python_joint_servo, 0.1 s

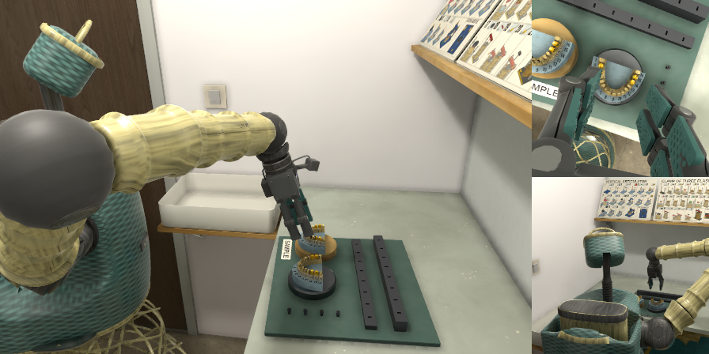R joints 143 41 57 125 -73 -70 77, 615 -118 187, 31 -2 -95, -7 -100 0, 50. Torso joints 493. Base. Camera 554 -885 646, -2 91 -40, 100 0 -4
arm.servo_j([2.489, 0.709, 1.001, 2.175, -1.277, -1.226, 1.352])
arm.gripper.move(0.050)
torso.move(0.493)
base.move(0.000, 0.000, 0.000)

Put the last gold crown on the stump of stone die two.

arm.servo_j([2.493, 0.708, 0.998, 2.174, -1.269, -1.233, 1.355])
